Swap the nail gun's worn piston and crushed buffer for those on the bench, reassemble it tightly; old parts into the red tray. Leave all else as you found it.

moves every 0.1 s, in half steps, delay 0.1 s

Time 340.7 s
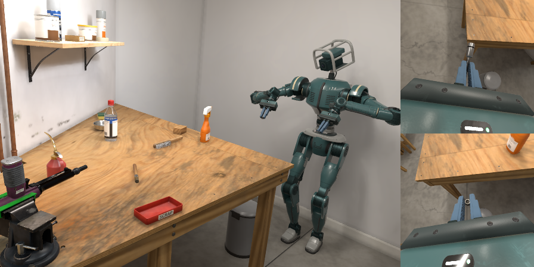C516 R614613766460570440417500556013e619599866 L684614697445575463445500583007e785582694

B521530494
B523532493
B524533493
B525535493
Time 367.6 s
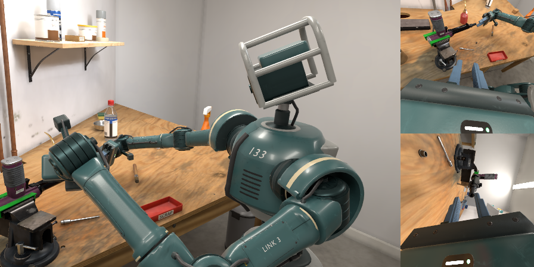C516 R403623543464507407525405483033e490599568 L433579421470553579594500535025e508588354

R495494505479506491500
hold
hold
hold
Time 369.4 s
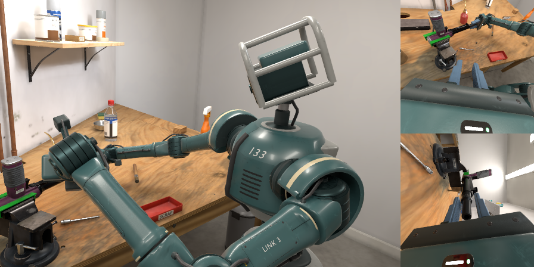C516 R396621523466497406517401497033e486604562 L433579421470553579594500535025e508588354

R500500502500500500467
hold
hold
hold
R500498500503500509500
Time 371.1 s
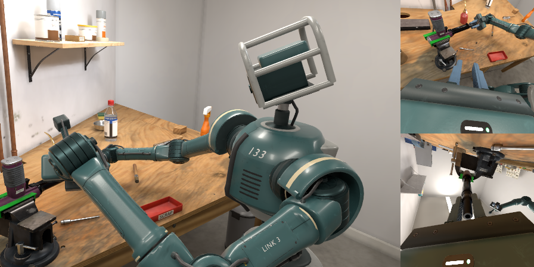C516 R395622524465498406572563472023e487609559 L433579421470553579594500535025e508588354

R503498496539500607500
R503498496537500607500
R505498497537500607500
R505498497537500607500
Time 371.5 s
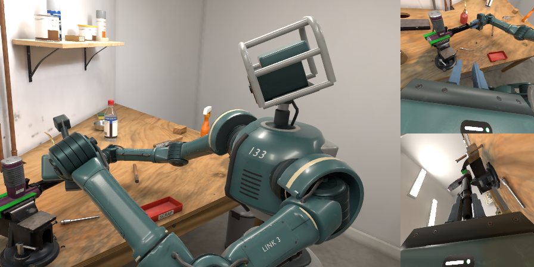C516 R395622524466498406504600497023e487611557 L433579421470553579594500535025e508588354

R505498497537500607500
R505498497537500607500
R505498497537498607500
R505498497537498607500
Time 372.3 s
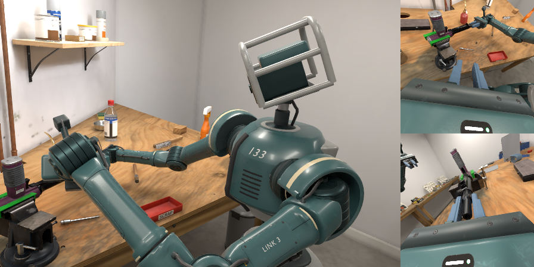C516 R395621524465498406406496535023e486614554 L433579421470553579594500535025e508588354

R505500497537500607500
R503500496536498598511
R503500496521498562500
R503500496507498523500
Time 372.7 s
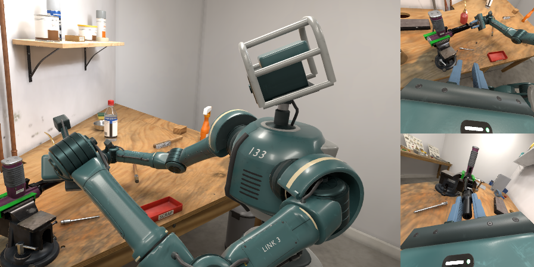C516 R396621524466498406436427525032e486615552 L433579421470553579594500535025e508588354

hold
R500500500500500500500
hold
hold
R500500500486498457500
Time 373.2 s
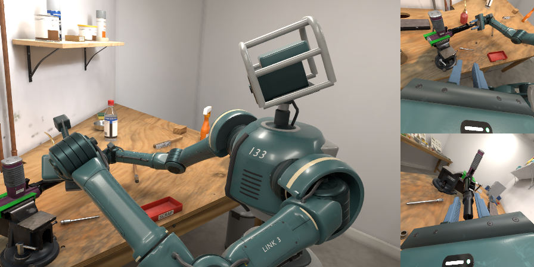C516 R396621523466498406437427525034e486615552 L433579421470553579594500535025e508588354

R500500500470498417500
R500498502464498400500
R500500500464498400500
R500500500464500400500
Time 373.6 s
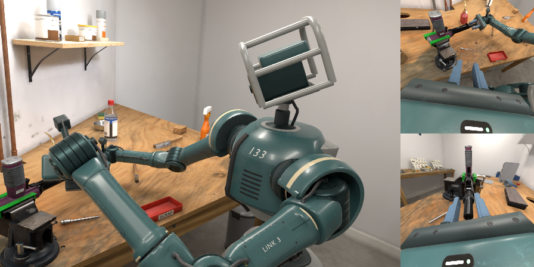C516 R396621523467498406407485533034e486614554 L433579421470553579594500535025e508588354

R500500500463500397500
R500500502462498399500
R500500502462498399500
R500500500465498398500
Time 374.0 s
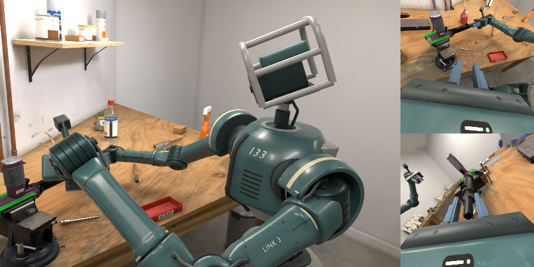C516 R396621523466497406424561525034e486612556 L433579421470553579594500535025e508588354

R500500500464498400500
R500498500464498400500
R500500500464498400500e500498502
R500500500462498399500
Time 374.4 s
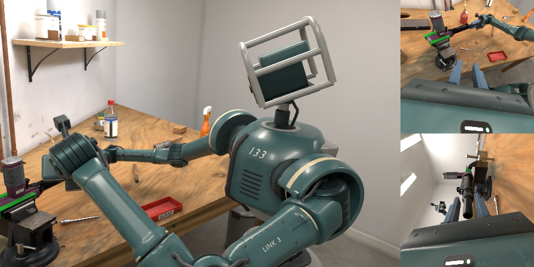C516 R396621523466498406487599502034e487611557 L433579421470553579594500535025e508588354

R500500500463498397500
R500498502465498398500
R500500502464498400500
R500500500464498400500
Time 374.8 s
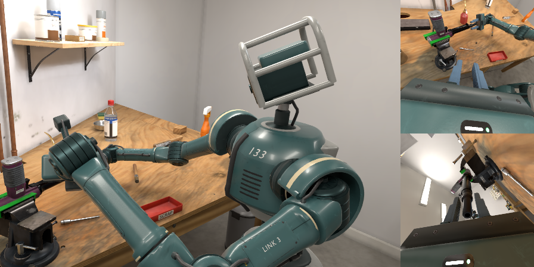C516 R396621523467498406558578478034e486609558 L433579421470553579594500535025e508588354

R498500500464498400500
R500500500462498399500
R500500500462500399500
R500500500465498398500
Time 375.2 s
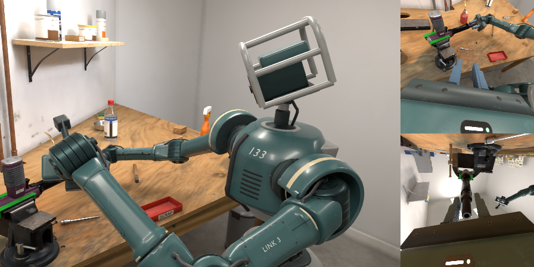C516 R396621523466497406593510466034e487607560 L433579421470553579594500535025e508588354

R500500500464498400500
R500498500462498399500
R500500500462498399500
R500500502464498400500
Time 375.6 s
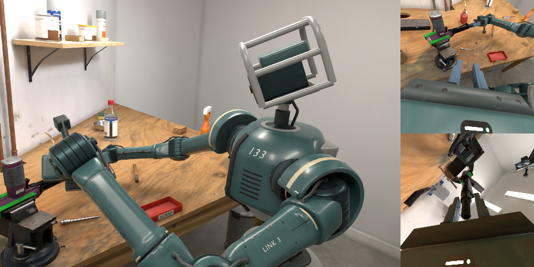C516 R396621523466497406573437476034e486605561 L433579421470553579594500535025e508588354

R500500500466498406500
R500498500479498440500
hold
R500500500499500496500
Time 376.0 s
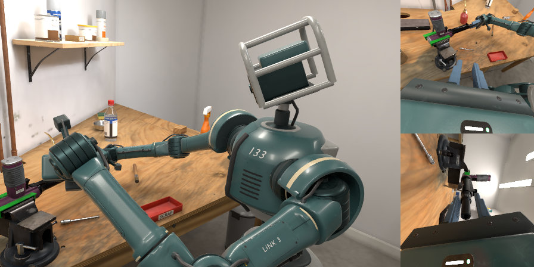C516 R396621523467498406537408489034e486604562 L433579421470553579594500535025e508588354

R500502500500500500467
hold
hold
hold
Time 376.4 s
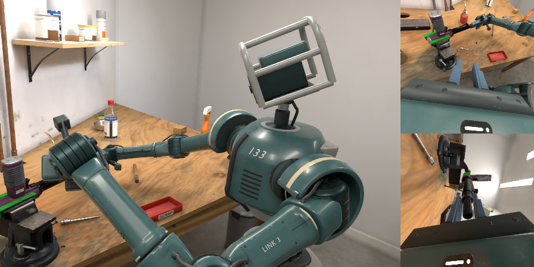C516 R396622523467498406537408489024e486604562 L433579421470553579594500535025e508588354

R500496500503500509500
R500498500516502543500
R502498500528502583500
R502498500535502602500
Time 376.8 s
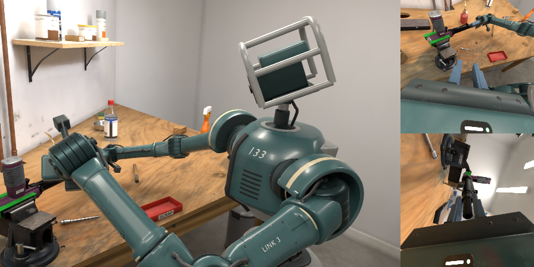C516 R396622524466498406563425479024e486605562 L433579421470553579594500535025e508588354

R502496500537500605500
R502496498537500607500
R502496498535500606500
R502498498535500606500
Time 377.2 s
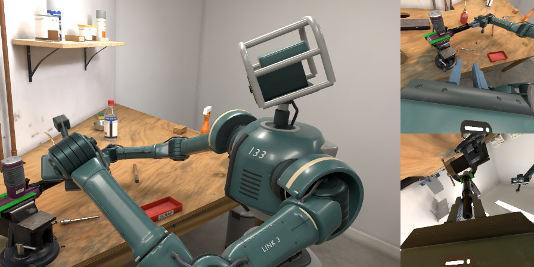C516 R396622524466498406594498466024e487607561 L433579421470553579594500535025e508588354

R504498499537500607500
R504498499539500607500
R504498499539500607500
R502498498537500605500
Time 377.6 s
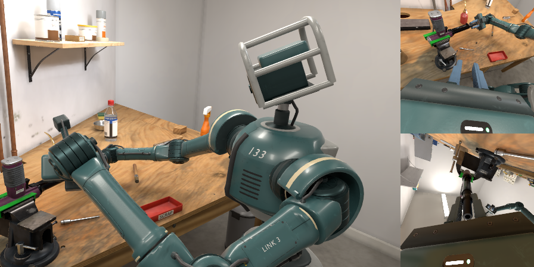C516 R396622524466498406564573475024e487609559 L433579421470553579594500535025e508588354

R503498496537500605500
R503498496537500607500
R502498498537500607500
R502500498537502607500
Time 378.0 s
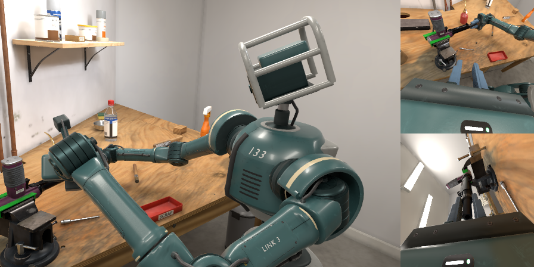C516 R396622524466498406492600501024e486610557 L433579421470553579594500535025e508588354

R503500496537502607500
R503498496537500607500
R503498496537500607500
R503498496537500607500
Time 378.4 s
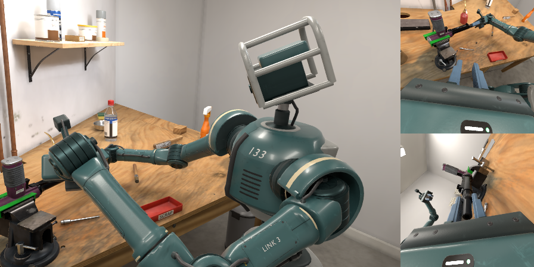C516 R396622524466499406426562526024e487612556 L433579421470553579594500535025e508588354

R505498497537500607500
R505498497537498607500
R505498497537498607500
R503498496537498607500
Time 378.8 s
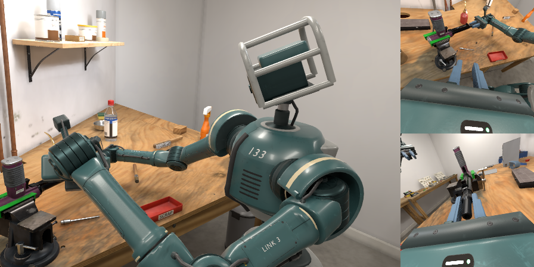C516 R396622524465498406408483534024e487614555 L433579421470553579594500535025e508588354

R503498496537498607500
R503498496537500607500
R503498496536500598510
R503500496523500562500
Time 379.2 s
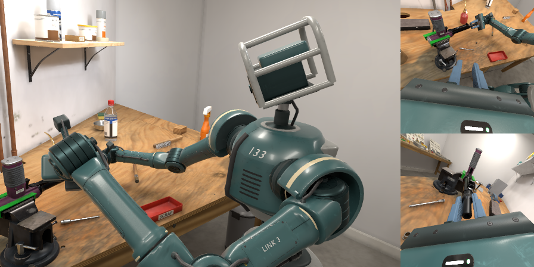C516 R396621524466498406448417521029e486615553 L433579421470553579594500535025e508588354

R502500498509500524500
R500502500
hold
hold
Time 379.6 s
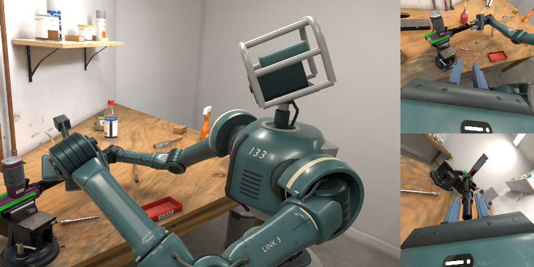C516 R396621524466498406457411518034e486615552 L433579421470553579594500535025e508588354

hold
R500500500484498457500e499500496
R500500500469498412500
R500500500461498395500
R500500502461498395500
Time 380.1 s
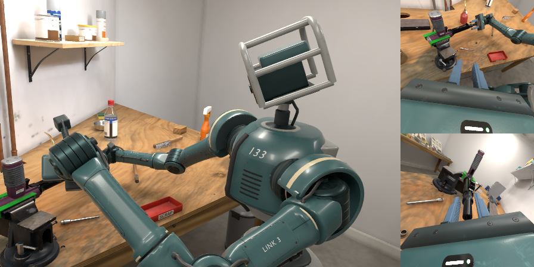C516 R396621524466498406426439528034e486615553 L433579421470553579594500535025e508588354

R500500502461498393500
R500500500463498393500
R500500500463498393500
R500500500463498395500
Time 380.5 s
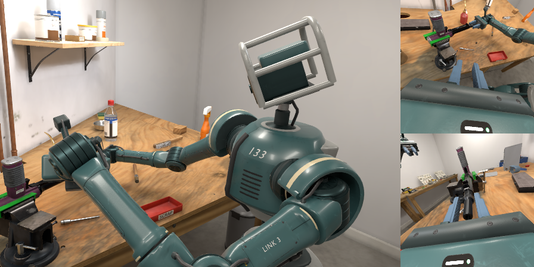C516 R396621524467498406407518533034e486613555 L433579421470553579594500535025e508588354

R500500500461498395500
R500500500461498395500
R500500502463498395500
R500500502463498395500
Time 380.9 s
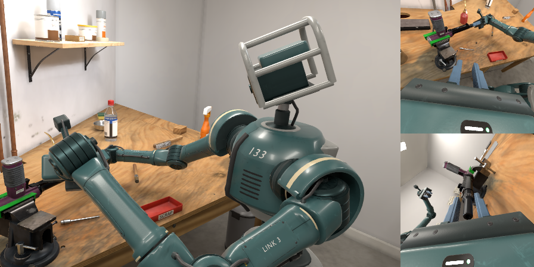C516 R396621524467497406448584516034e486612556 L433579421470553579594500535025e508588354

R500500500461498393500
R500498500463498393500
R500498500463498395500
R500500500461500395500
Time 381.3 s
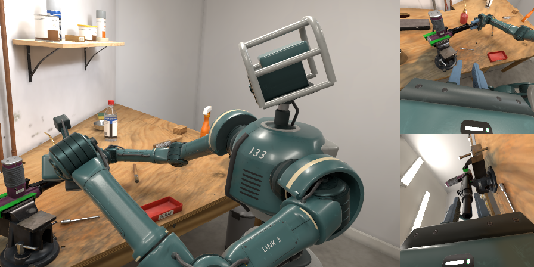C516 R396621524467498406524596489034e487610558 L433579421470553579594500535025e508588354

R500500500461498395500
R500500500463498393500
R500498500463498395500
R500500502461498395500
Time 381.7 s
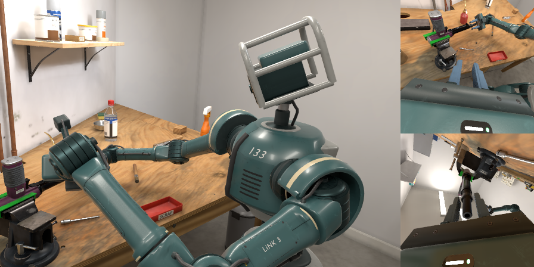C516 R396621524466498406583546469034e487608560 L433579421470553579594500535025e508588354

R500500502461498395500
R500500500461498393500
R500500500463498395500
R500500500461498395500
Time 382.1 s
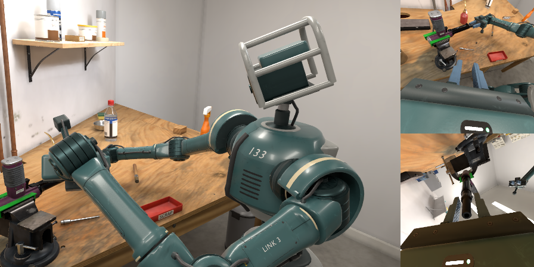C516 R396621524466498406588465469034e487605561 L433579421470553579594500535025e508588354

R500500500461498395500
R500500500464498402467
R500498500477498438500
R500500500491498476500
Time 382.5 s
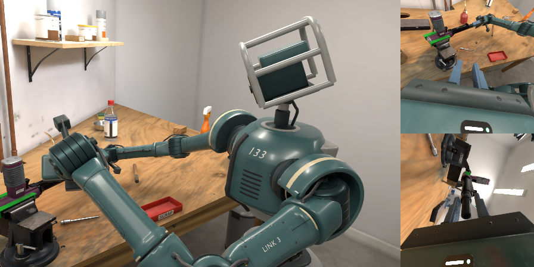C516 R396622524466498406541410487025e486603562 L433579421470553579594500535025e508588354

hold
R502498498503500509500
R502498500516500545500
R504498503530500583500
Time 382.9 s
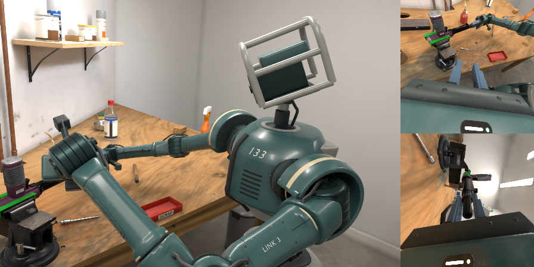C516 R396622524466498406549414484024e486604562 L433579421470553579594500535025e508588354

R505498505535500602500
R505498507537500607500
R505496507537500607500
R505496505537500607500
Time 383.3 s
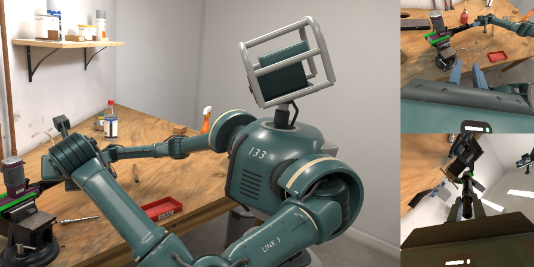C516 R396622525466499406589468468024e487605561 L433579421470553579594500535025e508588354

R505498505537500607500
R505498505537500607500
R505498505537500607500
R505498505537500607500e502516488
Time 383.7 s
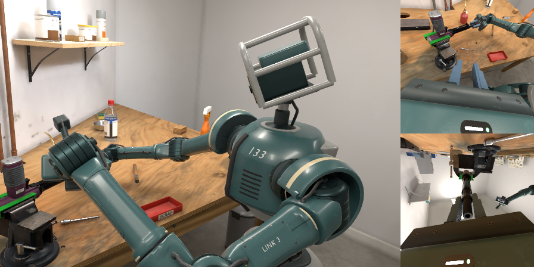C516 R397622526466498406582548470024e487607560 L433579421470553579594500535025e508588354

R503498505537502607500
R503498507537502607500
R503498507537502607500
R503498505537502607500
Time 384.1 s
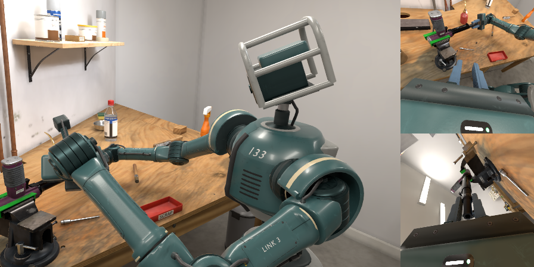C516 R397622527466498406521597491024e487610558 L433579421470553579594500535025e508588354

R503498505537502607500
R503496505537502607500
R503496505537500607500
R505498505537500607500
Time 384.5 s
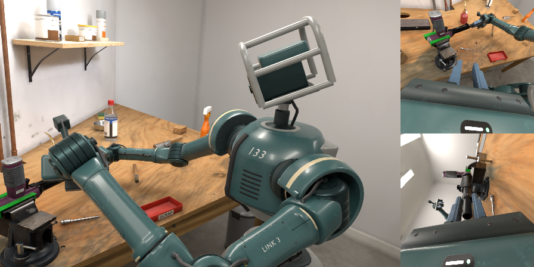C516 R397622528466499406439577521024e487611558 L433579421470553579594500535025e508588354

R505498505534500608500
R505498505535500606500
R504496503537500607500
R506498503537500607500
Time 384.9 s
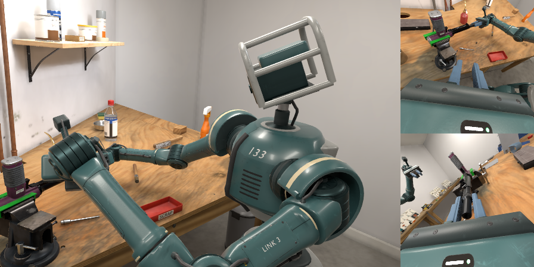C516 R398622530465498406406504534024e487613556 L433579421470553579594500535025e508588354

R505498505537500607500
R505498505539500607500
R503498505539500605500
R503498505536500598510
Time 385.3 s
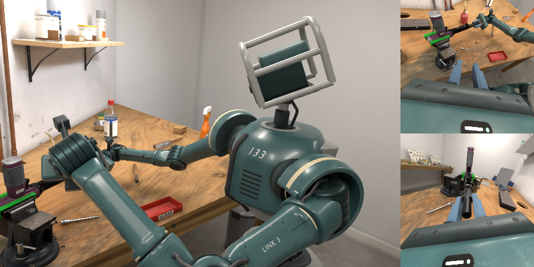C516 R398622530466498406428437527024e486613555 L433579421470553579594500535025e508588354

R503498505521500564500
hold
hold
R500502500500500500500
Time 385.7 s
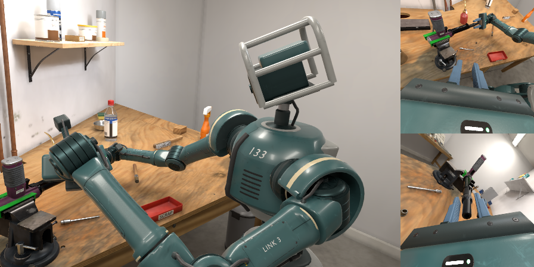C516 R399621531467497406457411518034e486613555 L433579421470553579594500535025e508588354

hold
hold
hold
R500500500484500455500
R500500500469498412500
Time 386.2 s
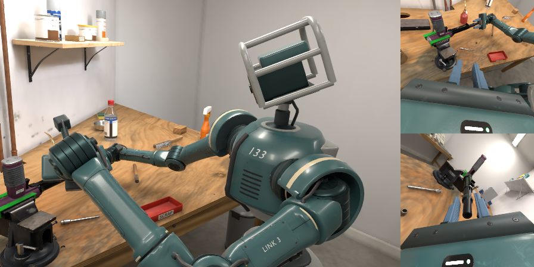C516 R399622531466497406447418521034e486613555 L433579421470553579594500535025e508588354

R500500500463498395500
R500498500463498395500
R500500500463498393500
R500500500461498393500
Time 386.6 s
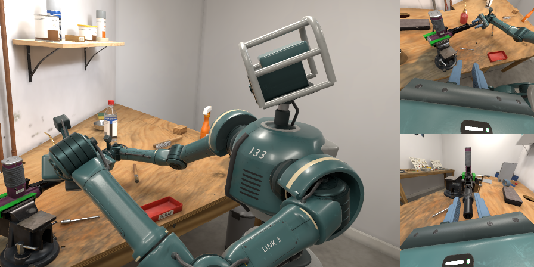C516 R399622531467498406407487533034e487612557 L433579421470553579594500535025e508588354

R500500500461498395500
R500500500461498395500
R500500502461498393500
R500500502463498393500
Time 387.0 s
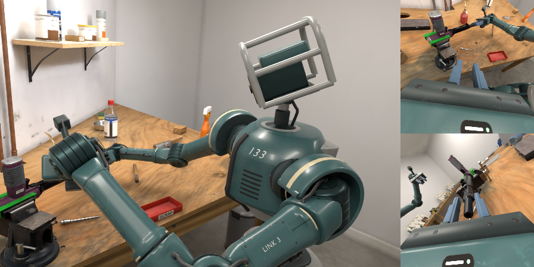C516 R399622531467497406427564524034e487611558 L433579421470553579594500535025e508588354

R500500500463498393500
R500498500461498393500
R500500500461498395500
R500500500461498395500
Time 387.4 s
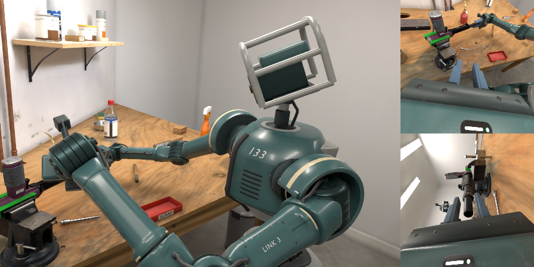C516 R399622531466497406495600499034e487609560 L433579421470553579594500535025e508588354

R500500500463498393500
R500500502463498393500
R500498502461498393500
R498500500461498395500
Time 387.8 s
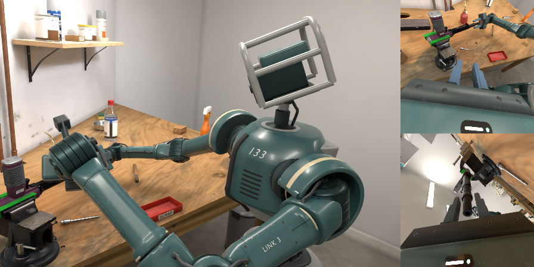C516 R399622531466497406573562472034e487607561 L433579421470553579594500535025e508588354

R498500500461498395500
R500500500463498393500
R502500500463498393500e501496504
R500500500464498402500
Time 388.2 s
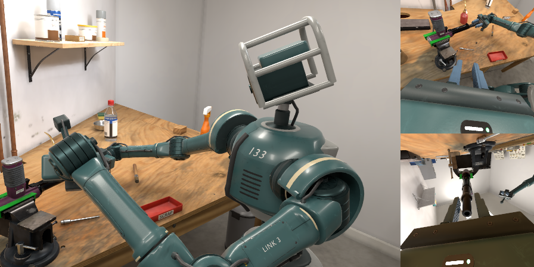C516 R399621531466498406593485467034e487605562 L433578421470553579594500535025e508588354

R500500500477498438500
R500500500
R500500500498500498500
R500500498500500500466
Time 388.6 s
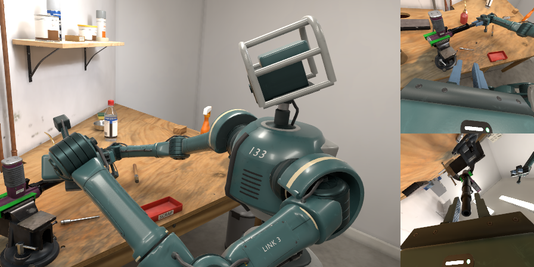C516 R399622531466497406589466469034e487605562 L433579421470553579594500535025e508588354

hold
hold
hold
R502500500503500507500
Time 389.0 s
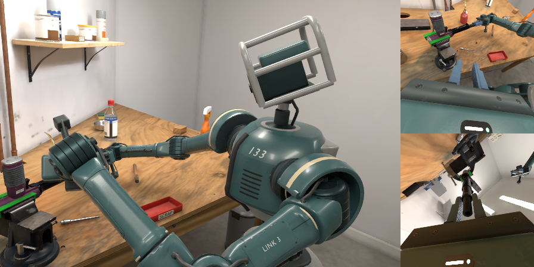C516 R398622531466498406589466469024e487605562 L433579421470553579594500535025e508588354

R502500500516500543500
R502500500530502583500
R502500500535502602500
R500500500537502605500
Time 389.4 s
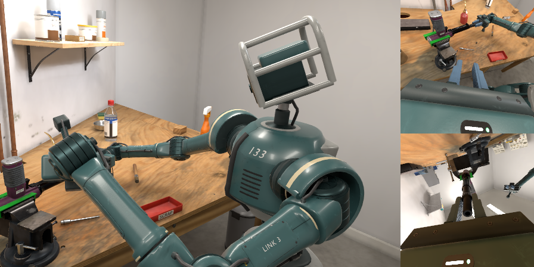C516 R399622531466498406590528467024e488606561 L433579421470553579594500535025e508588354

R500500500537502605500
R500500500539502605500
R500498500537502605500
R500498500537502605500
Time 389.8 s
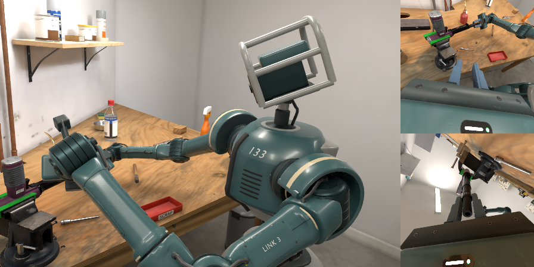C516 R399622531467498406550584480024e487608560 L433579421470553579594500535025e508588354

R500498500537502607500
R500498500537502607500
R500498500537502607500
R500498500537502607500
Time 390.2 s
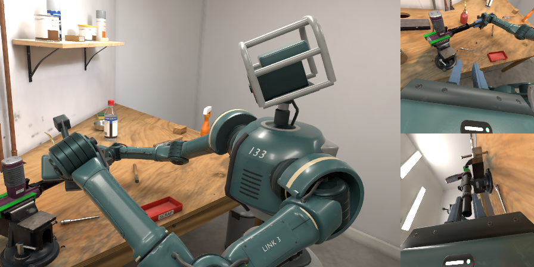C516 R399622531466499406466593511024e487609559 L433579421470553579594500535025e508588354

R500496500535502606500
R500496498535502606500
R502496498535500606500
R502496498537500607500
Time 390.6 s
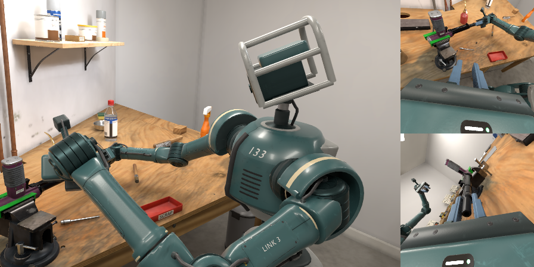C516 R398622531466498406417547529023e487611558 L433579421470553579594500535025e508588354

R502498498537500607500
R502498498537500607500
R502498498537500607500
R502498498537500607500
